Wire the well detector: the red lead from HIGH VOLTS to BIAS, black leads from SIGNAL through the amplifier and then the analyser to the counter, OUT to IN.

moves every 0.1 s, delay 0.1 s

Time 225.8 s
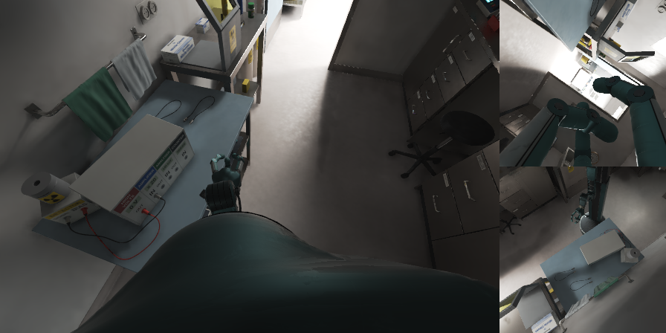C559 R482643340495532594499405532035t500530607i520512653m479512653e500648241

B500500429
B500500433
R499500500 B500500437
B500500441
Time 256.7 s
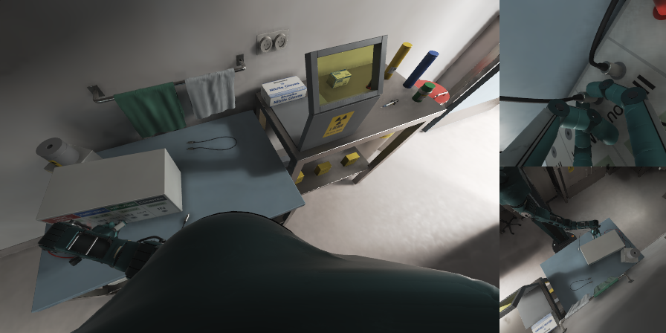C559 R376686289488581557483442580022t500530605i512507650m488507650e444627256

R501500502
R500500504
R499500506
hold
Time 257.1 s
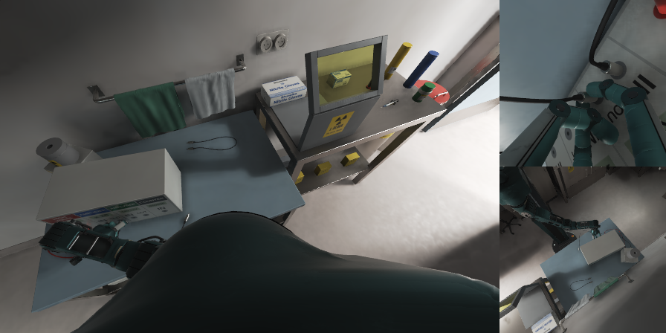C559 R376686289488581557483442580022t500529605i512507650m488507650e444626256

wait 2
R499500504
R499500505
R499500506
R499500506
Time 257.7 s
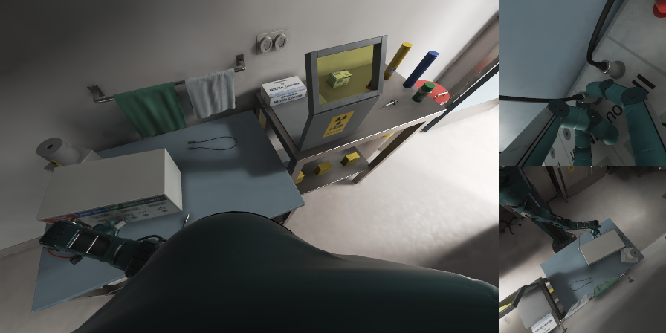C559 R376686290488581557483442580022t500530605i512507650m488507650e444626257

R499500507
hold
hold
hold
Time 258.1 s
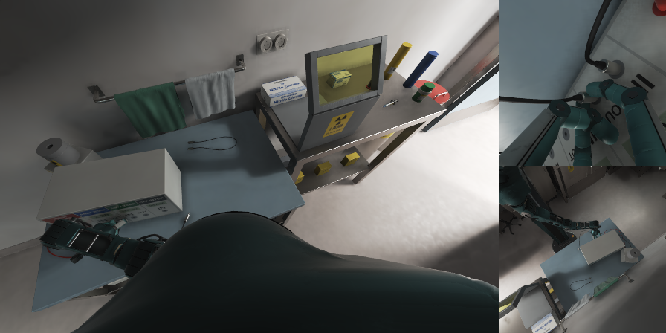C559 R376686291488581557483442580022t500529605i512507650m488507650e444626257

R499500508
R499500510
R499500509
hold
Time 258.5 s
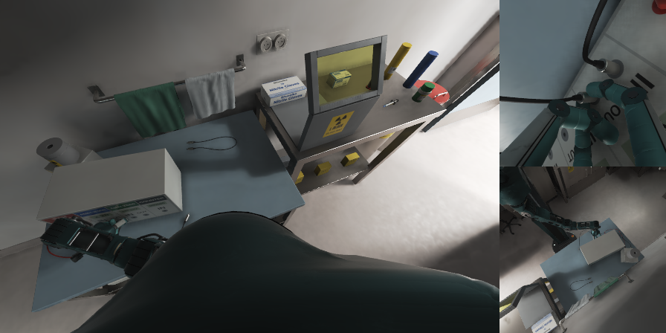C559 R376686292488582557483442580022t500530605i512507650m488507650e443626258

hold
R499500506
R500500503
R500499501
R500500500
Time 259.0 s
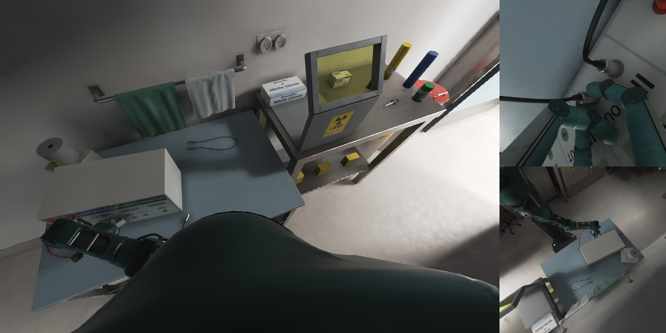C559 R376686291488581557483442580022t500529605i512507650m488507650e444626257

R500500500
hold
hold
R500499500i508505499m492505499
Rt500500501
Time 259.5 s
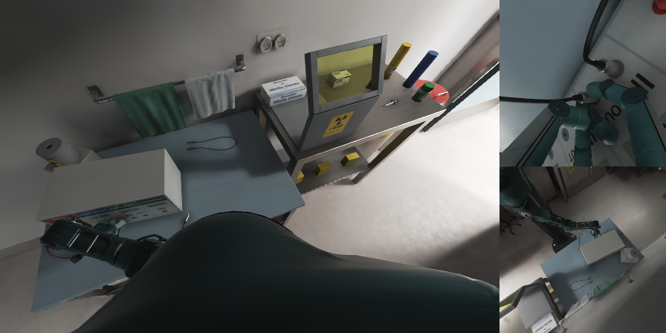C559 R376686290488581557483442580022t500530605i512507650m488507650e444626256

Ri509505498m491505498
R501500500t500500501i505503500m494503500
Rt500500501i499499502m501500502
Ri491495502m504498503
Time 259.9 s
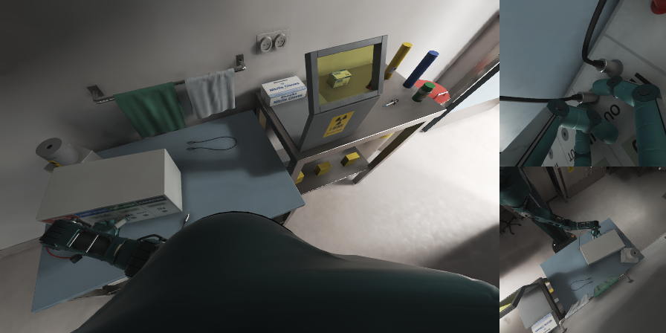C559 R376686290488581557483442580035t500530606i521512648m479512648e444626256

Ri494497502
Ri497498502m504498502
hold
hold
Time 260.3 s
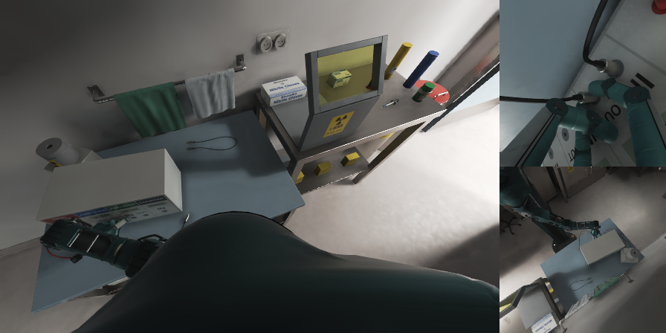C559 R376686290488581557483442580028t500530606i515509652m484509652e444626256

hold
hold
R502484494
R506471488501501500500
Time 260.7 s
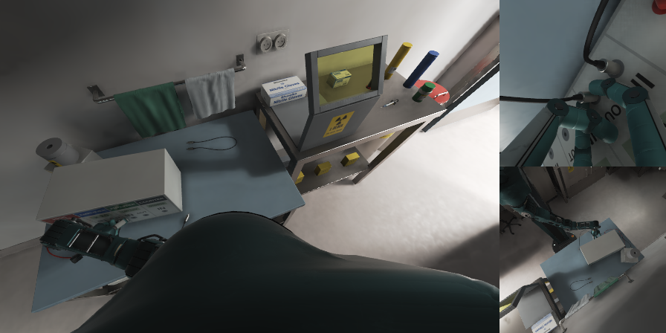C559 R376683289488581557483442580027t500530606i515509652m484509652e445627256

R522478487504504502500
R539493489507506503500
R549500492508508504500
R551499494507510505500
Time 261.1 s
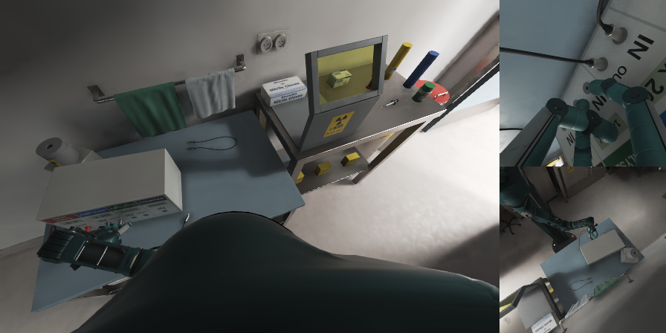C559 R391678285489576564492435576027t500530607i515509652m484509652e459637250

R550497495506512505500
R550497497505513505500
R549498500504515504500
R547500503504516502500
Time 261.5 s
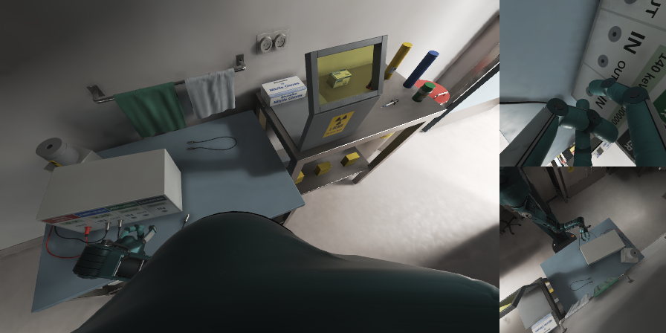C559 R413676284497571571512430570027t500530606i515509652m484509652e478645246

R542506509503516499500
R536514514503516497500
R526519517503513494500
R517520516502509493500
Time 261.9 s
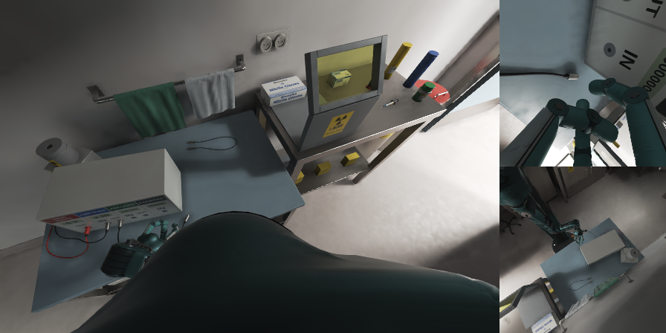C559 R429681290516567573524426563027t500530607i515509652m484509652e487647246

R510517513501505493500
R506513510501503494500
R503508506
hold
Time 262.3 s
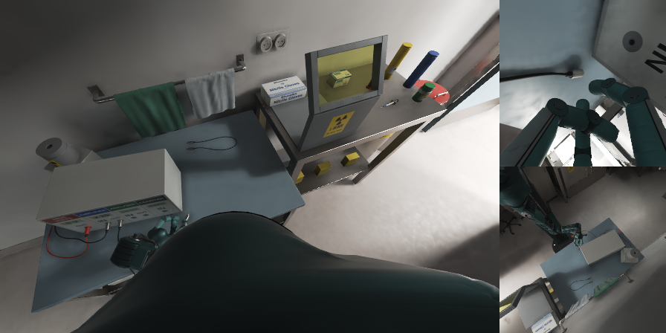C559 R433687294526564573522423560027t500530606i515509652m484509652e485647247

hold
hold
Ri505503500m495503500
hold
hold
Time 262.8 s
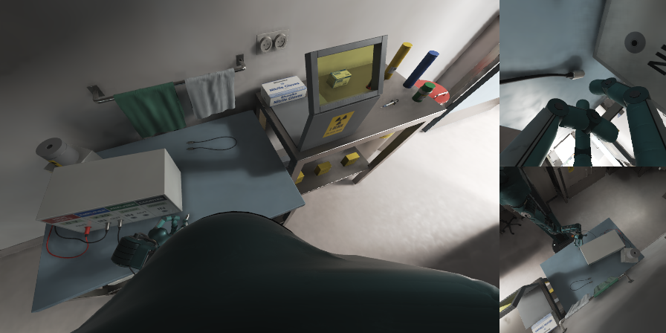C559 R433687294525564573522423560032t500530606i518511652m481511652e485647247

hold
hold
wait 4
R502505504500498500500
R504510508500496500500
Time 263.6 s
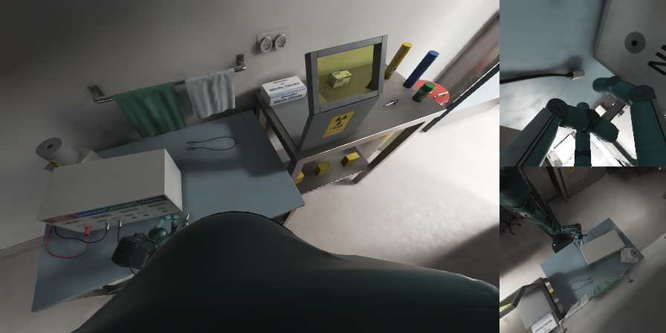C559 R433687294525564573522423560035t500530606i520512652m479512652e486647247

R505512509500496500500
R504512508500496500500
R502513505
R500514502
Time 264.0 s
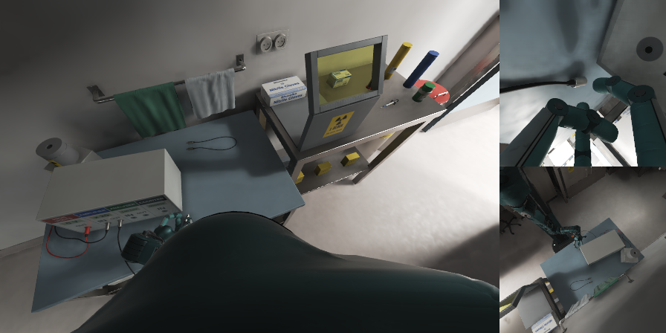C559 R434693298521564574518423561035t500530607i520512652m479512652e488647247

R500511500
R500508500
R500505500
R500503500
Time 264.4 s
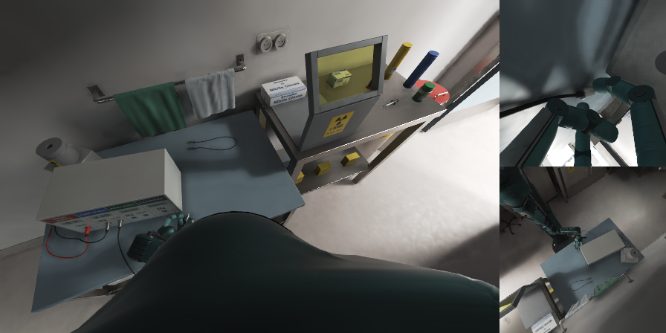C559 R435697298521564574518423561035t500530606i520512652m479512652e489647247

R500502500
hold
hold
Ri491495500m508495500
Ri482489490m517490492
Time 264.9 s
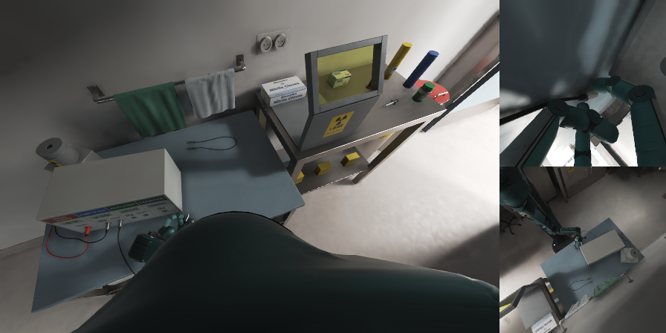C559 R434698298521564574518423562035t500530606i520512652m480512652e489647247

Ri482489490m518489490
Ri482490489m518490489
Ri483490488m517490488
hold
